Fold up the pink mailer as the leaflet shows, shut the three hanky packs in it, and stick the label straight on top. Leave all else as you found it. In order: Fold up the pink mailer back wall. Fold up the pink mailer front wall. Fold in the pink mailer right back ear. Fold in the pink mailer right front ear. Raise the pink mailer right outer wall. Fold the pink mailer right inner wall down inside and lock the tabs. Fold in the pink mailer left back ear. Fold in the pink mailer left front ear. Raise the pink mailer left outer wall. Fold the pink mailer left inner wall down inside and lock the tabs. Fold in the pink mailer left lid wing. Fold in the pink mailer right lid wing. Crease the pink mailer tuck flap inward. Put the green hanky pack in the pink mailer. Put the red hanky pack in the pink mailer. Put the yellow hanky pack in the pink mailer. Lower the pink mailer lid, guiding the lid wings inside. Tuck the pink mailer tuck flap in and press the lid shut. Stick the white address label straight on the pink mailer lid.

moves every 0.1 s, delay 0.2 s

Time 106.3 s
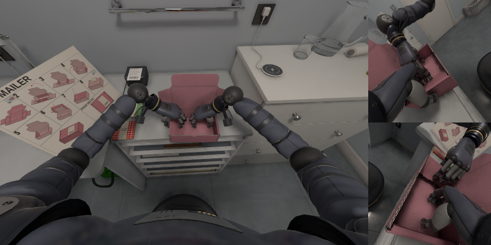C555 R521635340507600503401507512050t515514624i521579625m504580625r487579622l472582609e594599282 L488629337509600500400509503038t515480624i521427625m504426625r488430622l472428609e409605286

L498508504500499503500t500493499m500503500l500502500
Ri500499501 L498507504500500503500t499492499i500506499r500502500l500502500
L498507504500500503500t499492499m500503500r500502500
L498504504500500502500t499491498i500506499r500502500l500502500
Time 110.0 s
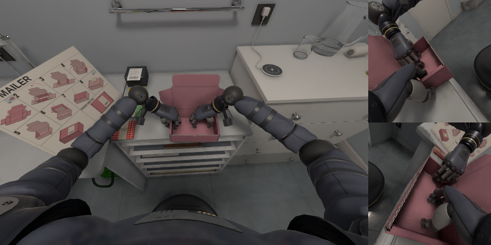C555 R521635341507600503401507512050t515514624i521579625m504579625r487579622l472582609e600589287 L484635339504600501400504503004t515462623i521443625m504442624r488442621l473443609e408605286

R501481500
R499463499i500499500 Lt500492497
R500454497i499498500
R500465495501500506500i499497500
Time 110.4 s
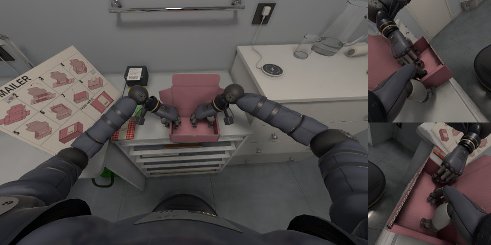C555 R522629340509600503401508512052t515514624i522582626m504579625r487579622l472582609e603581289 L484635338504600500400504503005t516462623i521443625m504442625r488442621l473443609e407605285

R499483494502500513500
R499494493502501517500
R498496494503502518500
R498497494503503518500
